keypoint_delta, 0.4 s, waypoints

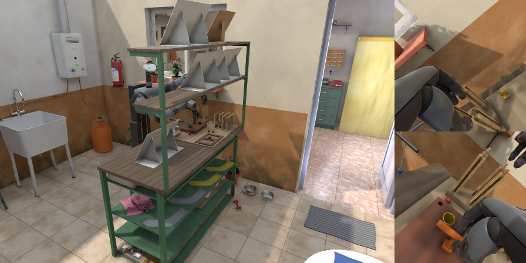R -20 859 2537, -2 100 0, 43 1 90, 6, tips 17 36 123, 25 59 124, 6 58 124, -14 42 57. L 74 720 2691, 0 100 0, -48 0 -88, 32, tips 17 -23 124, 26 -71 125, 6 -71 125, -13 -40 67. Base. Camera 1857, 0 36 93, 100 0 0

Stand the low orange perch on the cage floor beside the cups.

R500501500502500505498500497t500499500i500500500m500500500r500500500 L500500500502500504498500496t500500499i500500499m500500499r500500499 B501500500
